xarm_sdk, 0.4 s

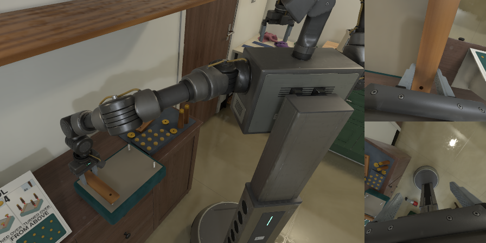R 381 -70 581, 0 0 -100, 0 -100 0, 110. L 3 772 134, 0 0 -100, -70 71 0, 43. Base. Camera -652 525 970, 76 -14 -64, -14 -99 6
right.set_servo_cartesian([380.5, -69.7, 581.0, 180.0, 0.0, 0.0])
right.set_gripper_position(850)
left.set_servo_cartesian([2.6, 771.6, 134.3, 179.9, 0.1, -135.2])
left.set_gripper_position(333)
base.move(0.0, 0.0, 0.0)

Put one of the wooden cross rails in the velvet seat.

left.set_servo_cartesian([2.2, 772.1, 126.0, 179.9, 0.0, -135.2])
left.set_gripper_position(258)
base.move(0.1, 0.0, 0.0)
